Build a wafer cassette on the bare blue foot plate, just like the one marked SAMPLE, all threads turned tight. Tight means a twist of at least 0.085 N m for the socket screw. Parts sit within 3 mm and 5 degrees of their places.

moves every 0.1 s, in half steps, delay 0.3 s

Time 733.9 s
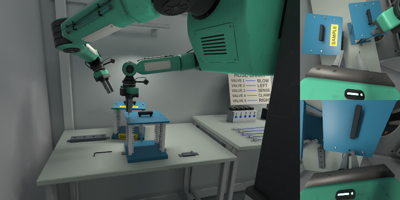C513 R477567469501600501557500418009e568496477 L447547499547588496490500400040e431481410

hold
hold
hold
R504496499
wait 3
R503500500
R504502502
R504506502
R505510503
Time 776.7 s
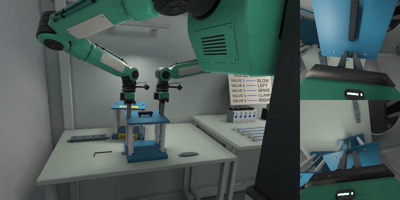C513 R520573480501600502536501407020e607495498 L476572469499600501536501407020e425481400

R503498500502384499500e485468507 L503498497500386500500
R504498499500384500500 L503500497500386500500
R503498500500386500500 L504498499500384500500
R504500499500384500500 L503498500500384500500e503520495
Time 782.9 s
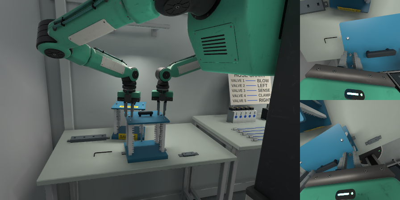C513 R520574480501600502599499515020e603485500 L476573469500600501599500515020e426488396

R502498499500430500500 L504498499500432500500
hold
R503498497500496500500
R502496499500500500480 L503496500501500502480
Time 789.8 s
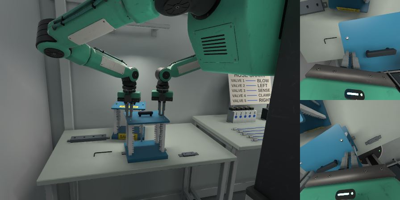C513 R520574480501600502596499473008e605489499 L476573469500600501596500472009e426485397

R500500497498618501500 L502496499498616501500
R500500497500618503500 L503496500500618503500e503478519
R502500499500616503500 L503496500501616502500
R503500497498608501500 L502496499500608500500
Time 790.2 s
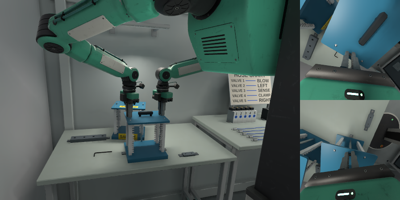C513 R520574480501600502545501411009e607494498 L476573469500600501545500411009e426481399

R503500497500570500500e502516493 L503496497500570500500
R503500497500528500500 L503496497500528500500
R502500499500506500500
hold
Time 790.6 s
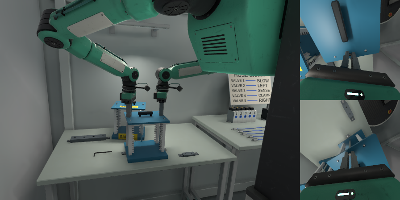C513 R520574480501600501469502405008e609500496 L476573469500600501469501405009e425478401

R502500499500508500500 L503496497500508500500
R502500499501544502500 L503496497498544501500e503492510
R503500497501584502500 L503496497498584501500
R503500497500604503500 L503496497498604501500e503478516
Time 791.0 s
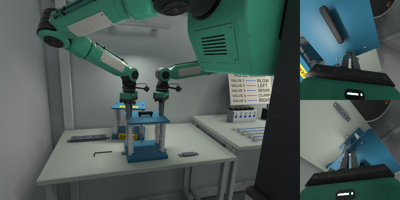C513 R520574480501600501464502407008e609500496 L476573469500600501464501407009e425478401

R503500497498608501500 L503496497500608500500
R502500499498610501500 L502496499500610500500
R502500499500608500500e503534479 L502496499500608500500
R503500497500608500500 L502496499498608501500
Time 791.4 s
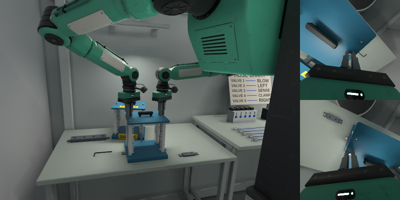C513 R520574480501600502418502443009e610507493 L476573469500600501418500443009e426474403

R503500497501604502500 L502496499500604503500e504482515
R502500499501566502500 L502496499500566500500
R503500497500526500500 L502496499500526500500
R503500497
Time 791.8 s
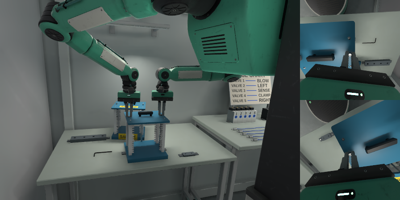C513 R520574480501600501401501517009e611514488 L476573469500600500401500517009e426471405

hold
R503500497500500500512 L502496499501500502512
hold
hold
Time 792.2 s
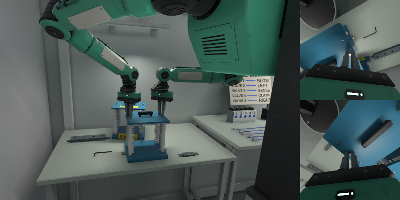C513 R520574480501600502407501536009e611515487 L476573469500600501407500536008e426470405

hold
R502496499 L503496497
R503488500 L503486497
R506478498500498500520 L502474493500500500520
R515468493 L501456483
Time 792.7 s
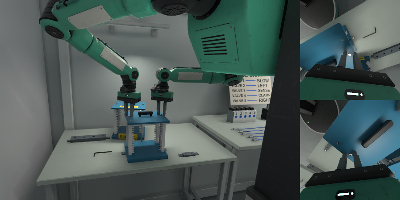C513 R520574480501600502407501537021e611515487 L476572469500600501407499536020e426470405

R527458488 L498444470
R543450482e533484517 L496438459
R554446478e544484518 L496438451
R557452475e546488514 L497450456
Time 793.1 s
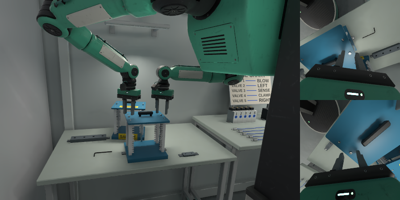C513 R521569479502600502407501536041e613514489 L476566466500600501407499536040e423466401

R556458476e542492509 L497464466
R545468483500500500500e533492508 L500482482
R531478487 L502494493
R518488493
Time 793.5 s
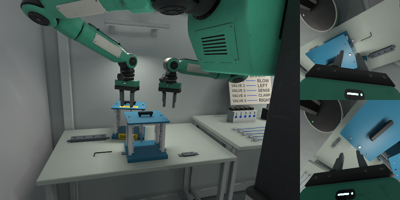C513 R532559474501600502407500536041e623511491 L474555457500600502407499536040e419461392

hold
hold
hold
hold
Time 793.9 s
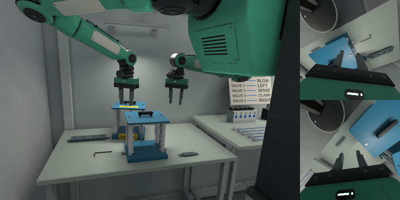C513 R537555472501600502407500536041e626511492 L474554456500600501407499536040e419460391

hold
hold
hold
hold
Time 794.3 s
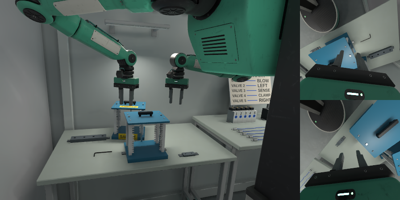C513 R537555472501600502407500536041e626511492 L474554456500600501407499536040e419460391

hold
hold
hold
hold
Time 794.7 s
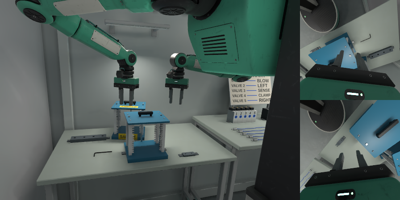C513 R537555472501600502407500536041e626511492 L474554456500600501407499536040e419460391

done
